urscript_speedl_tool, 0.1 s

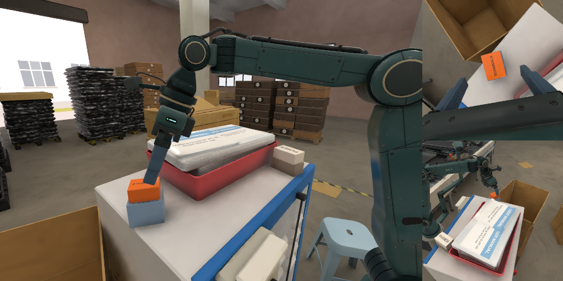R -114 156 350, -38 92 -6, -18 -1 98, 101. Camera 1412, 0 29 96, 100 0 0

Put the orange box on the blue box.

speedl(in_tool([-0.057, -0.040, -0.155, -0.23, 0.15, 0.45]), a=5)
rq_move(1)
